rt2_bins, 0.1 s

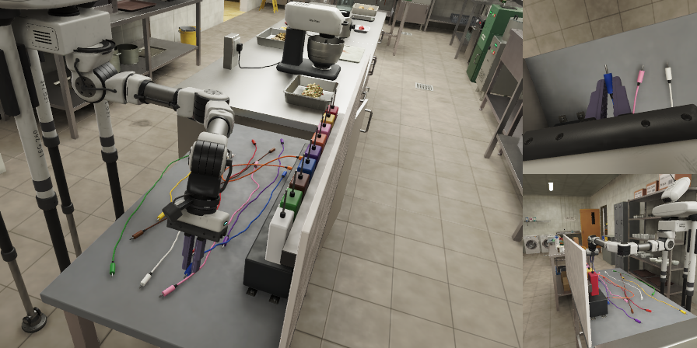R 743 -391 128, 0 -35 -94, -100 1 -1, 10. Base. Camera 1002 -885 717, -22 81 -55, 95 31 9

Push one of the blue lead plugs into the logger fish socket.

0 119 122 143 128 128 128 254 128 128 128
